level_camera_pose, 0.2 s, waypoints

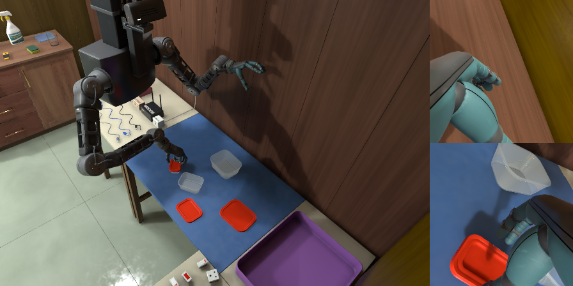R -145 1247 1096, -3 100 -6, 100 3 -1, 63, tips 15 6 124, 24 84 125, 6 84 126, -10 40 65. L 224 755 1188, 59 38 -71, -41 90 14, 96, tips 15 12 123, 21 -106 124, 4 -106 125, -13 -107 122. Base. Camera 1312, 4 70 71, 100 -6 0
R464812524497600494600503499063t500500500i500500500m500500500r500500500 L556689547559538429459590514096t500500500i500500500m500500500r500500500 B500500500

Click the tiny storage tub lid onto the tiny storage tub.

R463811524499600498600501498045t500509500i500492500m500492500r500500501
